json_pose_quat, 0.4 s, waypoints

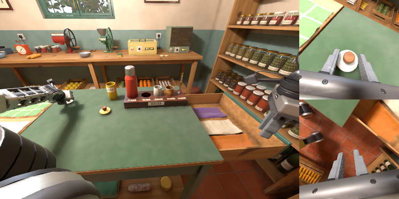R 481 -97 981, 0 -2 -100, 100 -2 0, 22. L 289 831 830, 41 64 -65, 85 -53 0, 44. Base. Head 35 34. Camera 112 51 1236, 67 48 -57, 58 -81 0
{"right": {"position": [0.481, -0.097, 0.981], "rotation": [0.007, 0.713, 0.701, -0.008], "gripper": 0.022}, "left": {"position": [0.289, 0.831, 0.830], "rotation": [0.202, -0.796, -0.438, -0.366], "gripper": 0.044}, "base": [0.000, 0.000, 0.000], "head": [0.619, 0.601]}

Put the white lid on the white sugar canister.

{"right": {"position": [0.481, -0.098, 0.981], "rotation": [0.005, 0.713, 0.701, -0.008]}, "left": {"position": [0.288, 0.831, 0.830], "rotation": [0.207, -0.794, -0.437, -0.370], "gripper": 0.028}}
